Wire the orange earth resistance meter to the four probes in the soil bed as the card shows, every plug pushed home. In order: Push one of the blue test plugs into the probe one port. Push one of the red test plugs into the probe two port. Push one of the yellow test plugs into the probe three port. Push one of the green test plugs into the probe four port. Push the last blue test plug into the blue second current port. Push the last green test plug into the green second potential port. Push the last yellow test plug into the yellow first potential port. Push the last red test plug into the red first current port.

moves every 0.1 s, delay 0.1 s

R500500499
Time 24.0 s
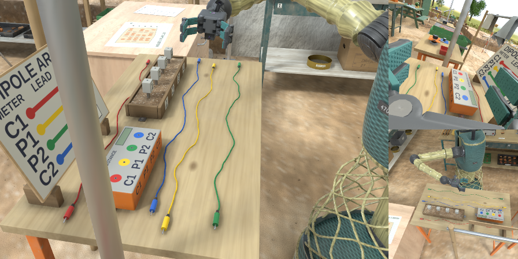C535 R507579479476507403403494524112e599571627

B500500496
B500500486
R501499500 B500500472
R502499502 B500500458
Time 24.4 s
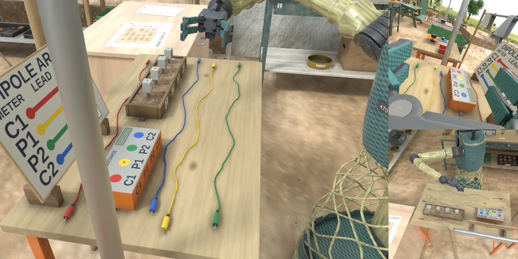C535 R508580487471507404404494528112e606571630

B500500447
R501499501 B500500438
B500500432
B500500429
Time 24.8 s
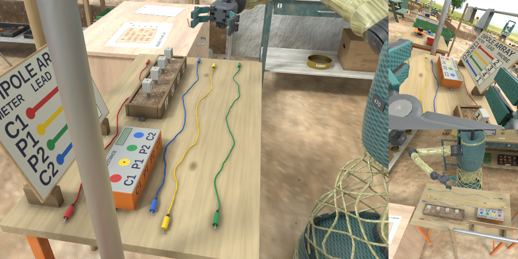C535 R516579519455507411411494545112e639571641

B500500427
B500500429
B500500435
B500500445
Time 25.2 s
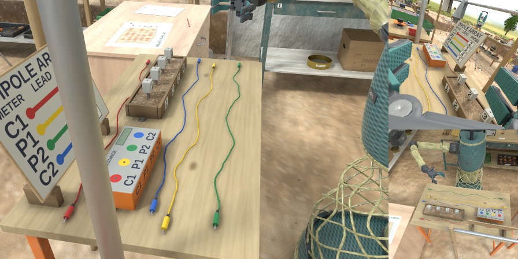C535 R533579553437507423423494563112e679571646

B500500455
B500500467
R499500498 B500500480
hold
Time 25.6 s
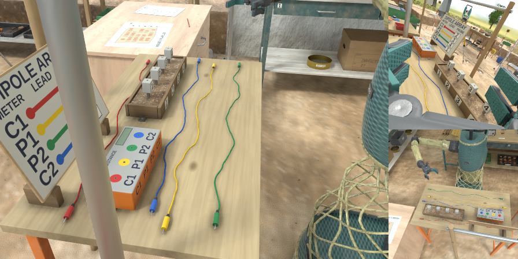C535 R544579568429507430430494571112e698571646

R498500498
hold
hold
hold
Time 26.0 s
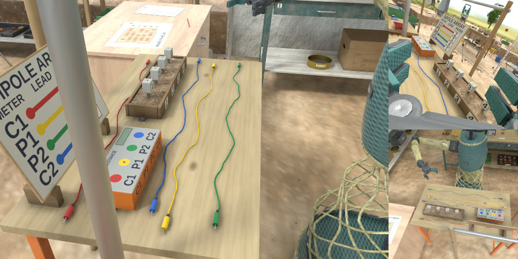C535 R543579567429507430430494571112e698571646

hold
R495505503503500499460
R490512508506501499460
R483520514513502497460
R478527518521502494460
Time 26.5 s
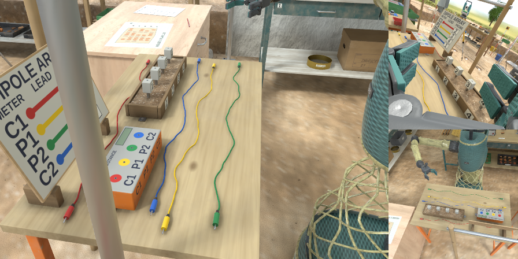C535 R540583570428513431430490571072e695566645

R476529520528502492478e475444489
R476530521533501491500e469436483
R477529521535499489500e462433478
R479527522535498488500e457437474
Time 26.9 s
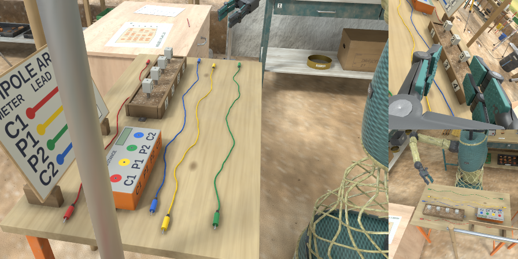C535 R531595578430542443429471565045e686548641

R480526521533497487500e454445472
R480525518531496486500e450453471
R479526518530494485500
R478527519529493484500
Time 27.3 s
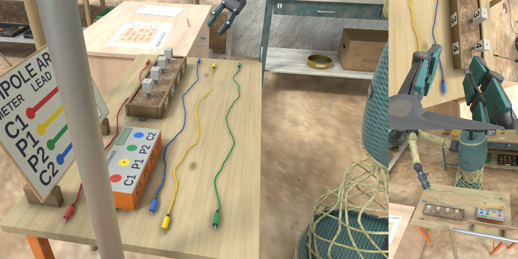C535 R521608589446579472418458539045e660521626

R478530519527492484500e434466458
R478532518523493485500e437482464
R482531515516495489500e449492472
R489524508509497494500e467499483
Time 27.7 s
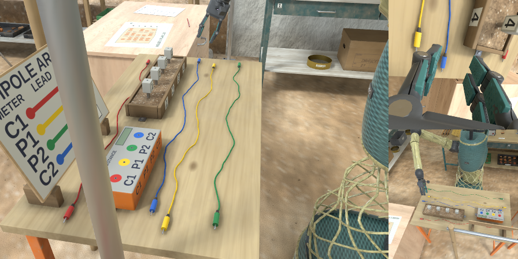C535 R513619596465594497408466517045e640512614

R496513502504499497500
R499505499
hold
hold
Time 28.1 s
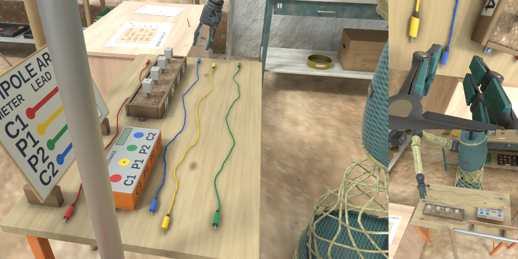C535 R509626599471596504405471512045e630512609

hold
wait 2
R501499500
hold
R501499500
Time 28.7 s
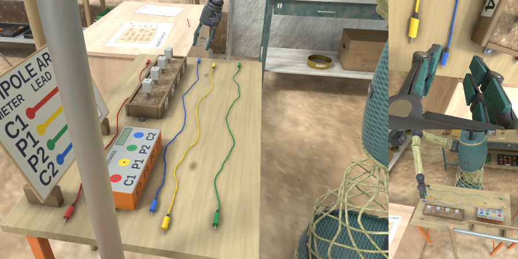C535 R510626599471596504405470512045e631512609

R500499499
hold
R499502499500500500475
R500510501
R501520502
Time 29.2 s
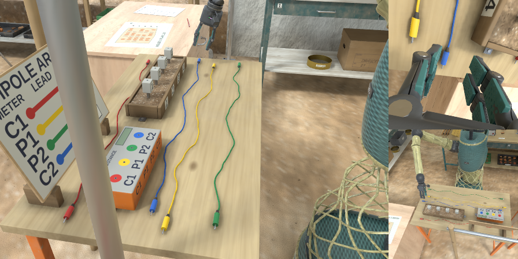C535 R509627599471596504405470512044e630512609

R499531502e488512503
R496536502e484516503
R495531502
R495522501
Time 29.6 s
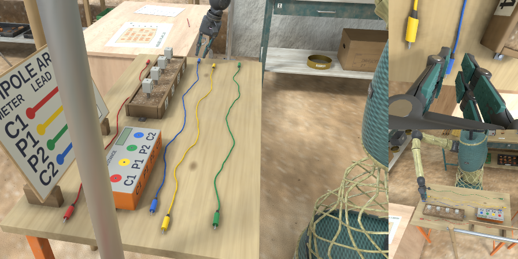C535 R508641600471596504405471512020e623518610

R497513500
R498507500
R499504500
hold
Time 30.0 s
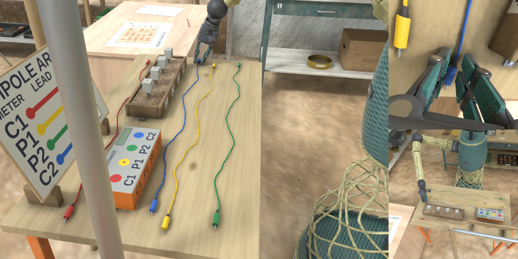C535 R507646600471596504405471512020e621520609

hold
R500502500500500501480
hold
hold
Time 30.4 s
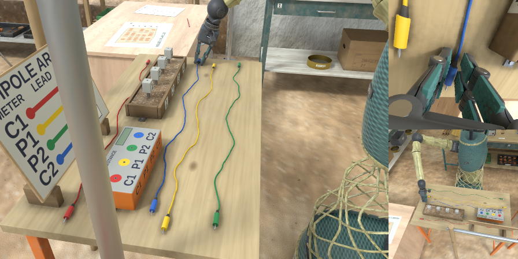C535 R507646600470595504405470512012e621520609

hold
R500499499
R502492497
R504481494500501500500e510491500
R507466488498502502500
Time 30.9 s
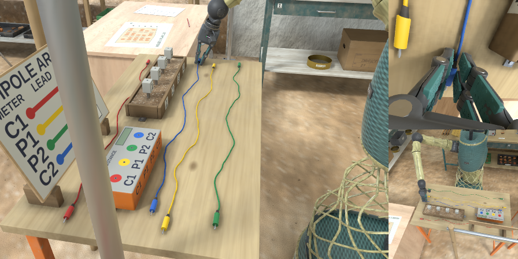C535 R508644600470595504405470512012e623518609

R507457480496504504500
R501458468492507509500e522478494
R492465456488511513500e516480491
R484476451484513516500e505482486
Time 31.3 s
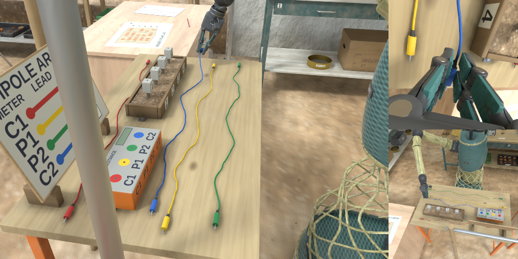C535 R509627588460592498411462523012e632508606

R481484451483513517500e494480478
R483490458484511515500e488478470
R485492464486509513500e483476461
R486493466486509513500
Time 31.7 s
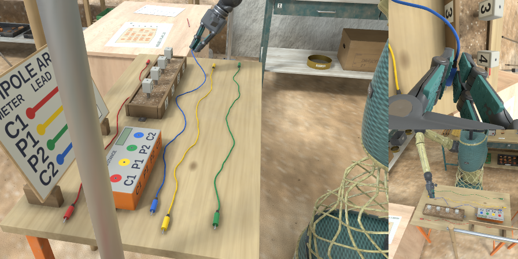C535 R503621571442580488425452546012e629500597

R485493465485510513500e472473440
R484492461485511513500e472482446
R482491459484512515500e474491456
R481490457483514517500e473497459
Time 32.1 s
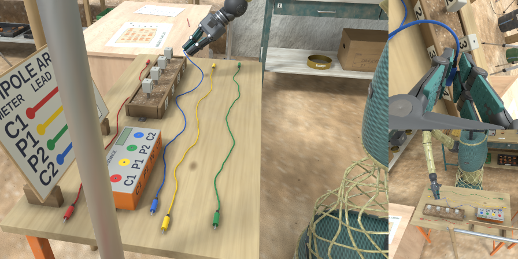C535 R495617553423562482446453570012e616490570

R480489454482516518500e471503465
R479489451482518518500e470508470
R480490451482518518500e467512467
R480490452483517518500e465515463
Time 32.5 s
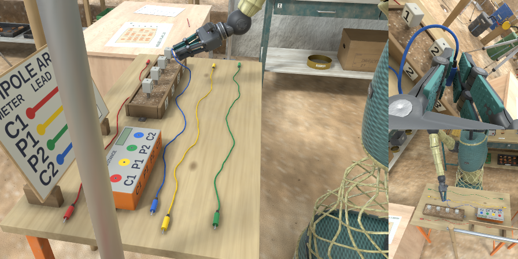C535 R486612533407535491478466591012e603492554

R480490450483516518500e464524479
R478489448483515518500e463531489
R475492452485513516500e462533484
R471498458488509513500e464533478
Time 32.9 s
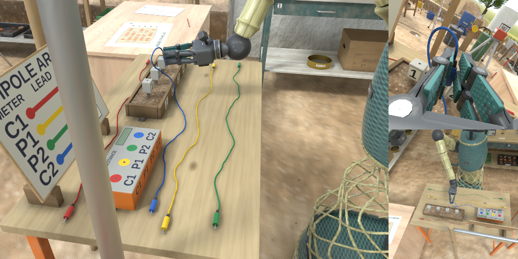C535 R479608514401513507505485599012e591500547

R472503469492506510500e470530481
R477507485496503506500e479524490
R486507497498500502500e489514498
R495503500
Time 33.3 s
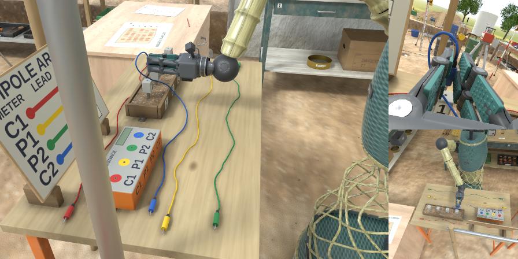C535 R467609501401500517517499599012e579512539

hold
hold
hold
hold
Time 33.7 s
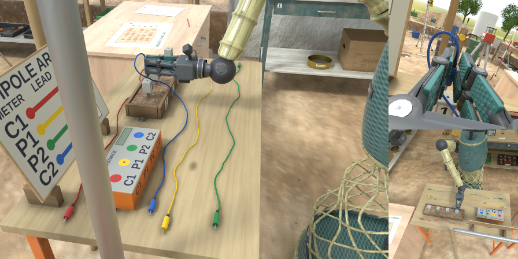C535 R466610501401500516516500599012e578514539

hold
R499499500
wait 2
R500500500
hold
R500501501
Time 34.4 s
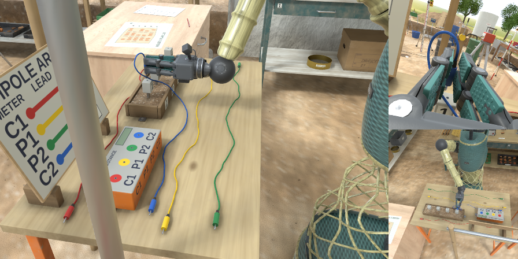C535 R466610501401500516516500599012e578514539

R500504504
R500507506
R500508505
R500507502
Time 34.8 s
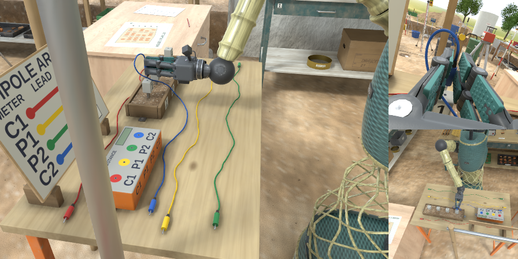C535 R466612503401500516516500599012e577515541

R500508499
R501509499
R501506500
hold
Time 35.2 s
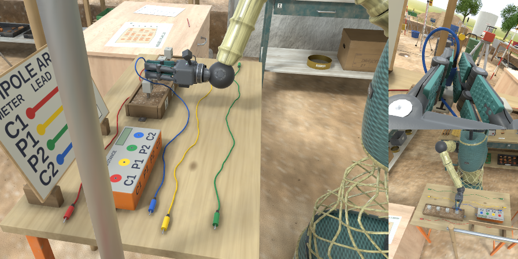C535 R466615503401499516516500599012e575518541

hold
R500505500
R500508500e497504496
R499509500
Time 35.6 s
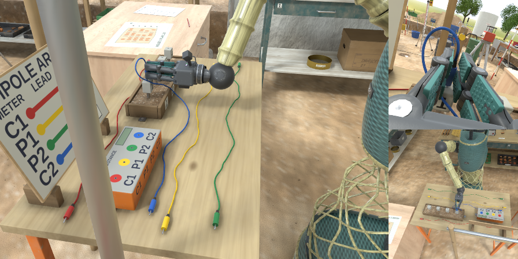C535 R466616503401499516516500599012e575518540

R499510500
R499511500
R499510500
hold
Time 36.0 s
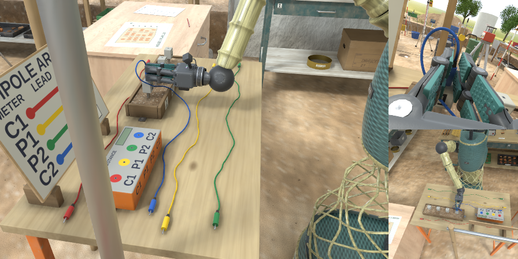C535 R466617503401499516516500599012e574520540

hold
R499505500
R499501500
R499499500
R500498500
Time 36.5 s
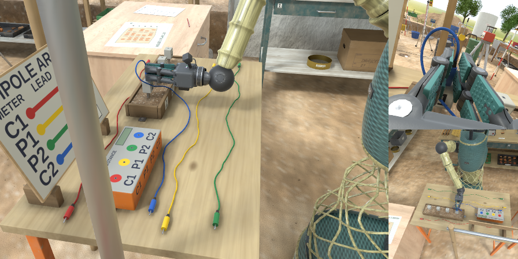C535 R466617503401499516516500599012e575519540

R500498500
hold
hold
R500499500
hold
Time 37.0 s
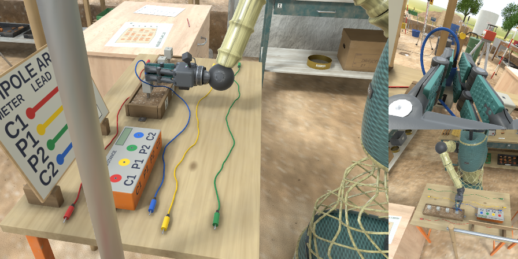C535 R466617503401500516516500599012e575519541

hold
hold
R501499500500500500533
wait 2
R500501499
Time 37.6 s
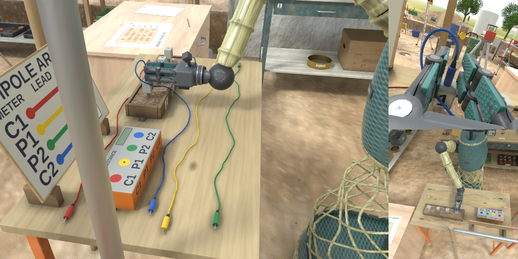C535 R466617504401500516516500599044e575519541

hold
hold
R504499500
R511498499500500501500
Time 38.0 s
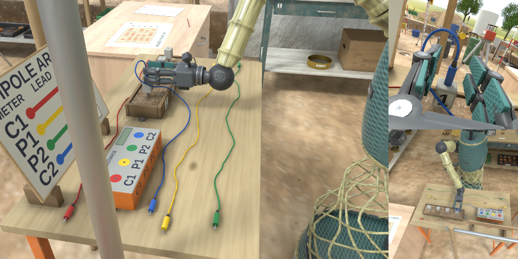C535 R466617503401500516516500599045e575519541

R521494497501500500500
R533485494502500498500e518474497
R536472497505500495500e530460496
R524461509509499490500e542450500
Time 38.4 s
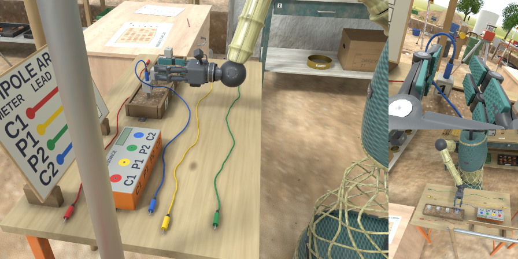C535 R477613502401502516516498599045e579513541

R508462526513498485500e549448503
R495476543515498481500e543460506
R488491552516496479500e534471504
R485498554517494478500e526478497
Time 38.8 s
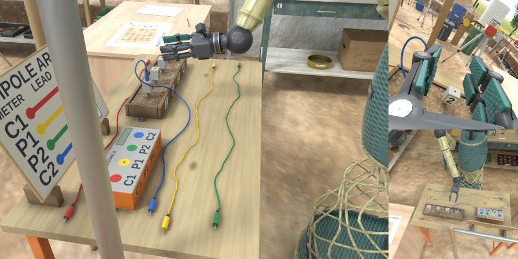C535 R479600516404522515509474596045e597494542

R487500552518492478500e519483489
R487500551518491477500
R488500550518489476500
R488501550517487476500
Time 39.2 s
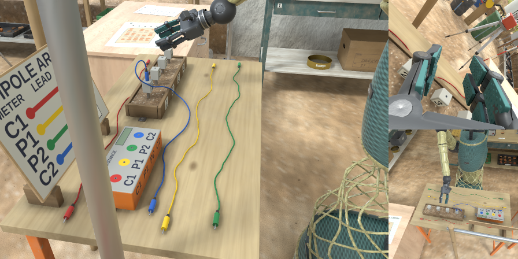C535 R472600542416552512480448583045e606485537

R488501549515486476500
R488501549514484476500
R488501549514483477500
R488502551512482478500e481521524
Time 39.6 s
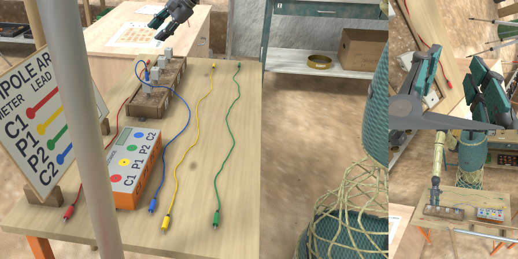C535 R466601564436576509442445560045e601489538

R488503551510481478500e479527535
R487506552508481479500e476534539
R486513549507481481500e471543537
R485528541505482483500
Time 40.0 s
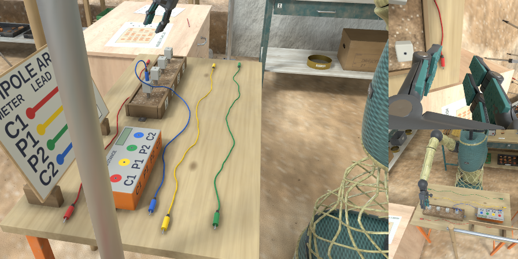C535 R461602584458591505416459536045e593500551

R486541531504483485500
R487549517503486488500
R490546506501490491500
R494532500501495495500
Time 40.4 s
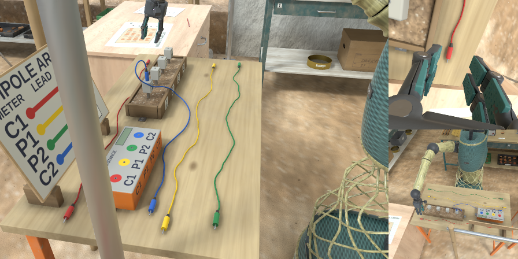C535 R454623595480598501403480511045e576528562

R497518499501498498500
R499507499
R500502499
R500499499500500501500
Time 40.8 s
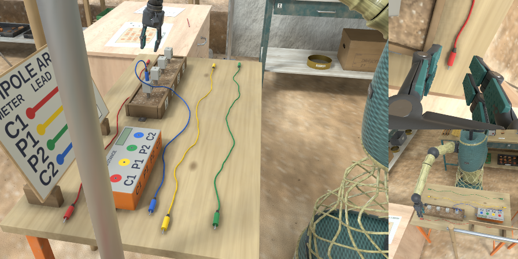C535 R454628595481598502402481509045e573532562

hold
hold
R500500500
hold
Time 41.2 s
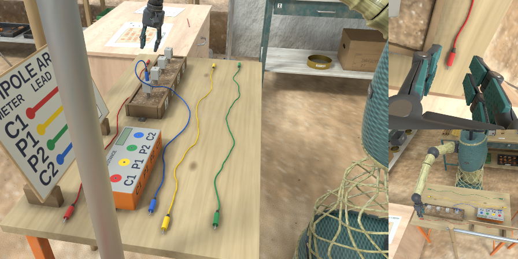C535 R453628595481598502402481509045e574532562

R500500499
R500500499
hold
hold
hold
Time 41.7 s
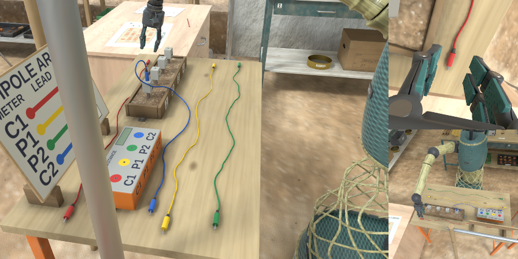C535 R453628595481598502402481509045e574532562

R500499500500500500475
hold
R500500499
hold
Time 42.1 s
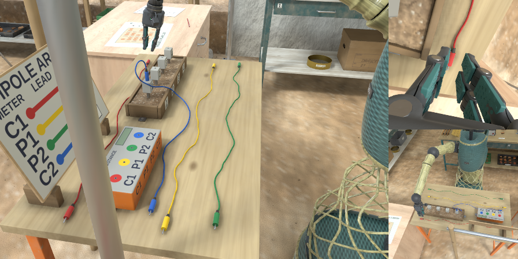C535 R453628595481598501402481509020e574532562

R500503500
R498510501
R496520501
R494531501
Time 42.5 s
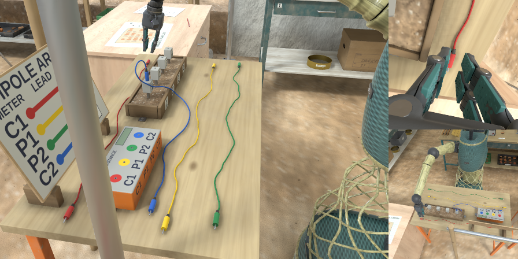C535 R452632595481598501402481509020e572535562

R493535501
R494529501
R496519501
R499512500
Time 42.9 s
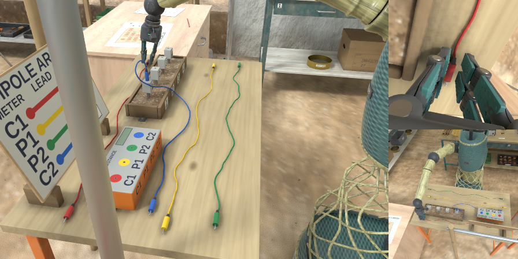C535 R450645596481598501402481509020e568544563

R499506500
R500503500
hold
hold
R500503500500500500480
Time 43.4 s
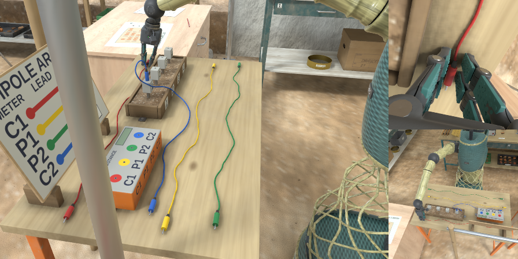C535 R450646596481598502402481509020e568545563

hold
hold
hold
R500499499
R501491498
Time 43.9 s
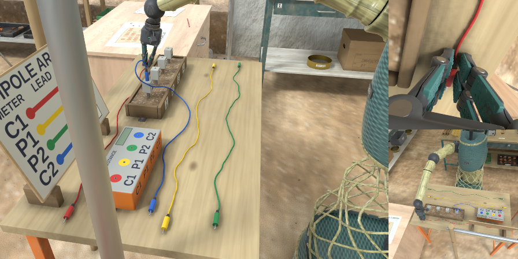C535 R450646596481598502402481509012e568545563

R504477497500501501500e508481501
R508459495500504503500e515465499
R510449492499509507500
R509445488497515514500
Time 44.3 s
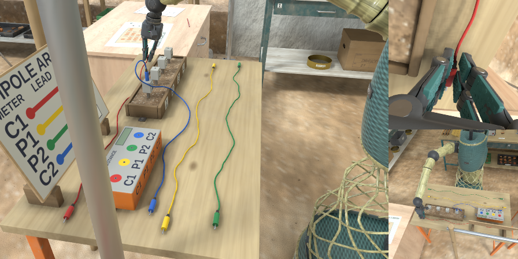C535 R452634595477597503404477513012e574531561

R509449483496520519500
R511457476493523521500
R510467468491524523500
R509477463489523524500
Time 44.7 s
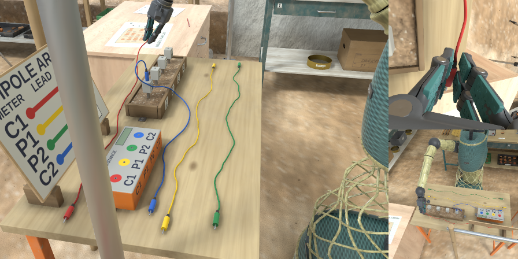C535 R456614586451587506423454544012e589505553

R509485461487522526500
R508491460485521526500
R508494459483519527500
R507494459481516527500e514500536
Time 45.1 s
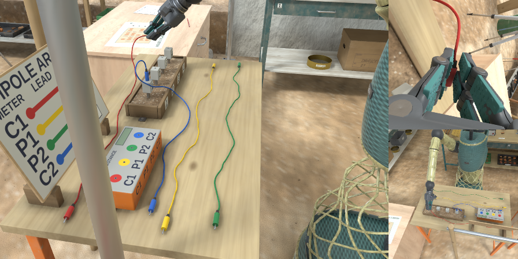C535 R461608568424564511464444575012e598495551

R507493460480514528500e509512549
R508493457479512528500e502525555
R508493455479510528500e495534551
R508493453478507527500e486540541
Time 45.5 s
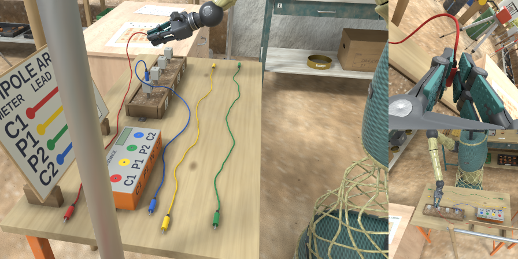C535 R465605550407534515502464593012e599503569

R509496452480504526500e479541528
R509504453483502522500e473541514
R507512461487501517500e472538504
R503517478494500509500
